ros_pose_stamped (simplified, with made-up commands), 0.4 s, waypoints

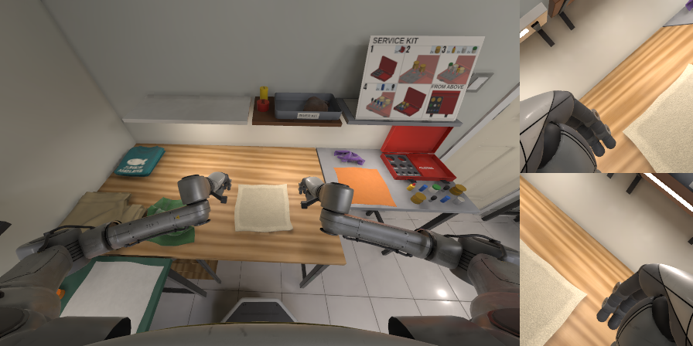R 537 -187 133, 11 2 -99, 99 12 11, 34, tips 14 26 134, 25 76 136, 6 76 136, -11 77 131. L 559 148 135, 10 -3 -99, -97 23 -11, 35, tips 14 -25 134, 25 -76 136, 6 -76 135, -11 -77 131. Base. Head 0 48. Camera 132 0 737, 67 0 -75, 0 -100 0
right_pose: {position: {x: 0.5371, y: -0.1868, z: 0.1333}, orientation: {x: 0.661, y: 0.749, z: 0.044, w: 0.036}}
right_gripper: {position: 0.0344}
right_thumb: {thumb_x: 0.0144, thumb_y: 0.0256, thumb_z: 0.1343}
right_index: {index_x: 0.0248, index_y: 0.0759, index_z: 0.1356}
right_middle: {middle_x: 0.0063, middle_y: 0.0764, middle_z: 0.1356}
right_ring: {ring_x: -0.0112, ring_y: 0.0768, ring_z: 0.1315}
left_pose: {position: {x: 0.5587, y: 0.1476, z: 0.1348}, orientation: {x: -0.619, y: 0.784, z: -0.044, w: 0.032}}
left_gripper: {position: 0.0351}
left_thumb: {thumb_x: 0.0144, thumb_y: -0.0249, thumb_z: 0.1340}
left_index: {index_x: 0.0247, index_y: -0.0761, index_z: 0.1356}
left_middle: {middle_x: 0.0063, middle_y: -0.0763, middle_z: 0.1354}
left_ring: {ring_x: -0.0114, ring_y: -0.0769, ring_z: 0.1311}
base: {forward: 0.0000, left: 0.0000, turn_left: 0.000}
head: {pan: -0.002, tilt: 0.839}

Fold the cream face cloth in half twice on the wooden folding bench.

right_pose: {position: {x: 0.6587, y: -0.1393, z: 0.0803}, orientation: {x: 0.665, y: 0.746, z: 0.013, w: 0.009}}
right_thumb: {thumb_x: 0.0147, thumb_y: 0.0254, thumb_z: 0.1343}
right_index: {index_x: 0.0248, index_y: 0.0757, index_z: 0.1356}
right_middle: {middle_x: 0.0062, middle_y: 0.0765, middle_z: 0.1355}
right_ring: {ring_x: -0.0112, ring_y: 0.0770, ring_z: 0.1314}
left_pose: {position: {x: 0.6612, y: 0.1052, z: 0.0807}, orientation: {x: -0.662, y: 0.749, z: -0.010, w: 0.009}}
left_gripper: {position: 0.0355}
left_thumb: {thumb_x: 0.0148, thumb_y: -0.0247, thumb_z: 0.1340}
left_index: {index_x: 0.0247, index_y: -0.0765, index_z: 0.1356}
left_middle: {middle_x: 0.0062, middle_y: -0.0767, middle_z: 0.1354}
left_ring: {ring_x: -0.0114, ring_y: -0.0770, ring_z: 0.1311}
